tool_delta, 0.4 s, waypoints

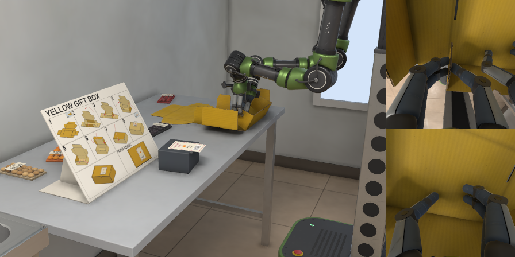R 232 609 2028, -16 98 11, 12 -9 99, 45, tips 0 -31 145, 12 31 147, -12 31 147. L 199 553 1901, 0 100 0, 44 0 90, 0, tips 0 6 144, 12 -9 147, -12 -9 146. Base. Camera 632, 0 31 95, 100 0 0

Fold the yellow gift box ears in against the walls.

R496499512497499500515t500485502i500500501m500500500 L494500486499506500500t500500501i500501500m500501500 B500500500
